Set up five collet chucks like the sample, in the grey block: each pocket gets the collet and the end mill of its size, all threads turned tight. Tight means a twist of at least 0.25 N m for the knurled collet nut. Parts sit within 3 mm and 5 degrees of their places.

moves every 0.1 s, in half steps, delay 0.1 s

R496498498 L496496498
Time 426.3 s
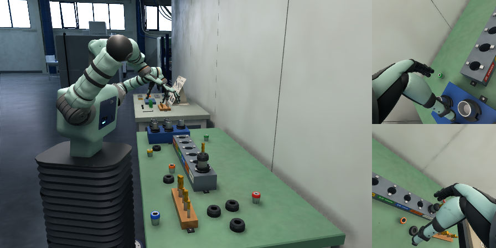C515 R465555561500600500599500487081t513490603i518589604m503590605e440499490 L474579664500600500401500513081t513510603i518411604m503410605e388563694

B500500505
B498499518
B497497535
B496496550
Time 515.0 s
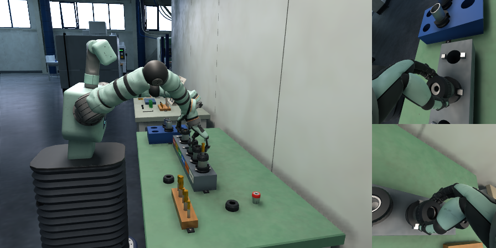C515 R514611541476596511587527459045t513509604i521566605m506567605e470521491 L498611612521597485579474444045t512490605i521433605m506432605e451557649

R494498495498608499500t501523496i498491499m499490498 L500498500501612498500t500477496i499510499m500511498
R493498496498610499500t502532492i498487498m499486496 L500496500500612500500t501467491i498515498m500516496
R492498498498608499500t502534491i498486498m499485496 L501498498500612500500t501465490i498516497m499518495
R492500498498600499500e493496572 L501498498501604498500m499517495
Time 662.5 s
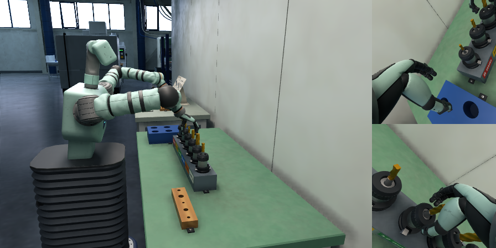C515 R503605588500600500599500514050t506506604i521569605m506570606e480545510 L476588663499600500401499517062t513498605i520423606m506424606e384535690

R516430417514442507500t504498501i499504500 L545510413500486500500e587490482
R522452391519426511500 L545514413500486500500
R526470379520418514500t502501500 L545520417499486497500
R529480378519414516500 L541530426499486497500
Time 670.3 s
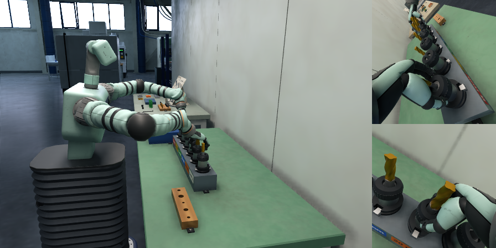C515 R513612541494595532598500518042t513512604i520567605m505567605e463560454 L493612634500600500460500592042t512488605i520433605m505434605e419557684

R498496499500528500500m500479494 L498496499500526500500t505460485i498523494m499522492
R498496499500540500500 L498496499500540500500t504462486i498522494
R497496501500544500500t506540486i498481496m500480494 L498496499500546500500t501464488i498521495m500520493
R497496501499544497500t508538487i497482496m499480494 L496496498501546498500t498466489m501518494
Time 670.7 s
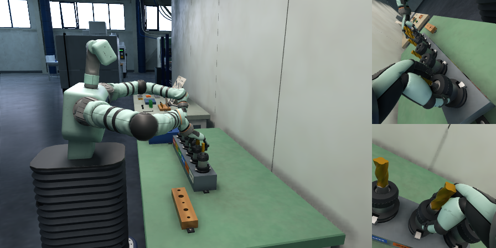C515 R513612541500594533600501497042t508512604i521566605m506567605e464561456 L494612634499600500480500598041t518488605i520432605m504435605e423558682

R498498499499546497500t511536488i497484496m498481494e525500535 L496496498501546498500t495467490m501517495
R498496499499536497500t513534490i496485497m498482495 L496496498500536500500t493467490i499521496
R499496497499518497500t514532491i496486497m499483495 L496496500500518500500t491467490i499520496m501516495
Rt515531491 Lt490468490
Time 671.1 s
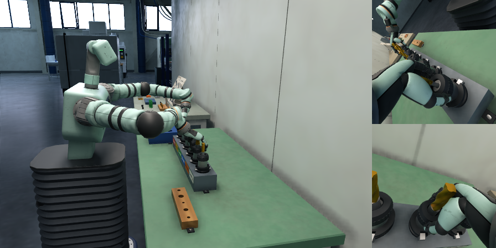C515 R513612542509595531596500471041t505513604i522565605m505568605e469561462 L494612634500600499506501600041t521488604i520433605m503436605e429560678

Rt516531492i496487498m499484496 L494496499t489468490m502515495
Rt516530492 L494496499502504501500t488468490
R499496497t516532491i496486497m499483495 Lt488467490m502516495
R499496497500504500500t516533491
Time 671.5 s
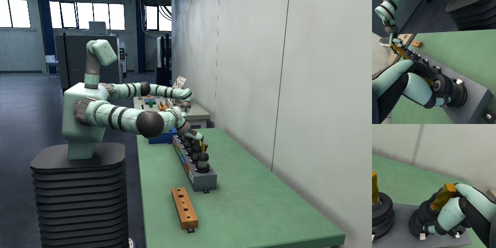C515 R513612542510595531595500470042t507512604i521566606m505567605e469561462 L494612634500600500507500600041t519488604i520433605m503436605e429560678

Lt489466489
Rt516534490i496484497m499482495
Rt508518497i498492499m499491498 Lt495483497i500510499m501508498
Rt499500500i500501500m500500501 Lt501500500i500501500m500501500
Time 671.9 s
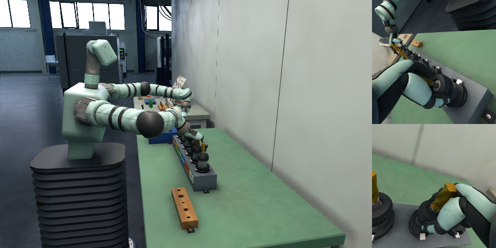C515 R513612542510595531595500470042t509512604i521566606m505567605e469561462 L494612634500600500507500600041t517488605i520432605m503436605e429560678

R499494497t499500500m500501500 L496494500t501501500i500499500m500499500
R498492499t500499500i500502500m500502500 L496490500t500501500i500498500m500498500
R498478499i500502500m500503500 L496484500t499501500i500498500m500498500
R498458499t500499500i500503500m500503500 L496474500t500502500i500498500m500498500
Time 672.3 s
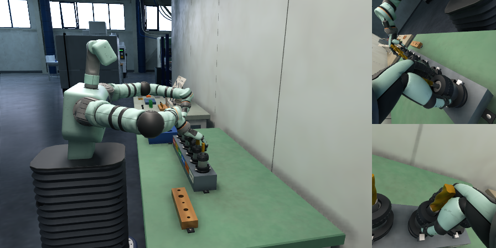C515 R513611541510595531595500469047t508509604i521568606m505569606e469561463 L494611634500600500508500600046t519491605i520430606m502433606e429560677

R494434499500496500500t502492500i500508500m500508500 L496460500500500500500t498509499i500493500m501492499
R489408499497488501500t503490500i499510500m500510500 L492446498500496500500t496510500i500490500m502489500
R476402499493468501500t504493500i499507500m500507500 L476440499500484500500t496507500i500493500m502492500e473464518
R456416499487440503500t503498500m500502499 L451444500500468500500t496502500i500498500e442456536
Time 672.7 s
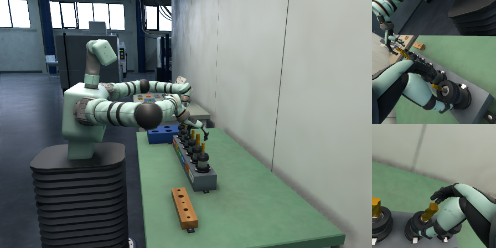C515 R512595541508595530597500476064t510501604i521577606m505578606e468553461 L492602634500600500505500600063t516499605i520422606m504424606e428556678

R440438500484420501500m500499499 L434450503500456500500i500501500m501499500
R434464499481412497500 L425456503500450500500
R434486499482410496500 L423462502497448501500
R434494499484410492500 L426466501497446501500
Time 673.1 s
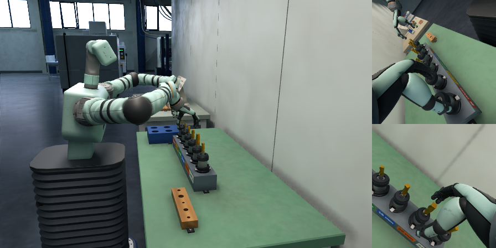C515 R498584541494598517594499535065t512500604i520578606m505578605e460547453 L478591635501600501471499596065t513499605i520422606m505422606e411546687

R436496500485412490500 L430470501499450502500
R436498498487414489500 L437472500499456502500
R443498499492424489500 L448476501497464501500
R456498499495444491500 L460480500498474499500
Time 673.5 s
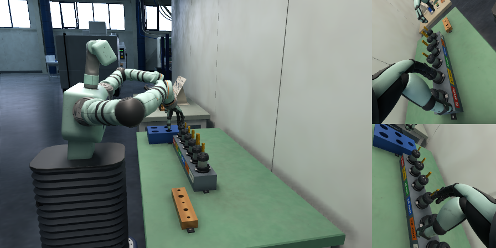C515 R485583540497600503553499585065t512501604i520578606m505578605e455547448 L464585635500600500439500579065t513499605i520422606m505422606e390539691

R474500498495464496500 L476488499500484500500
R489500499498484499500 L489494499
hold
R498498499
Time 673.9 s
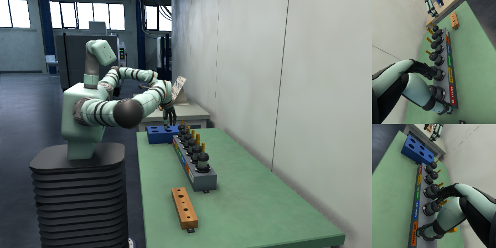C515 R480583540500600500533500595065t512501604i520578606m505578605e455548447 L459584635500600500431500572065t513499605i520422606m505422606e382537691

hold
hold
hold
hold
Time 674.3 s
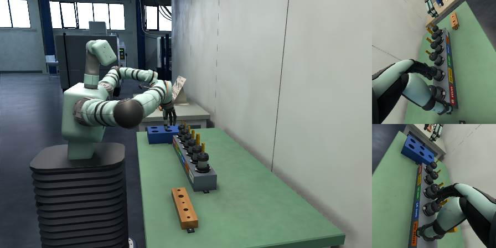C515 R480583540500600500533500594065t512501604i520578606m505578605e454548447 L459584635500600500431500573065t513499605i520422606m505422606e382537691

hold
hold
hold
hold
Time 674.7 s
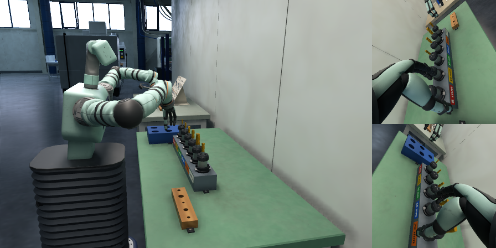C515 R480584540500600500533500594065t512501604i520578606m505578605e455548447 L459584635500600500431500573065t513499605i520422606m505422606e382537691

hold
hold
hold
hold
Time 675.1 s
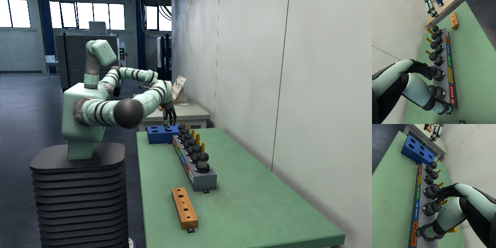C515 R480584540500600500533500594065t512501604i520578606m505578605e455548447 L459584635500600500431500573065t513499605i520422606m505422606e382537691

done
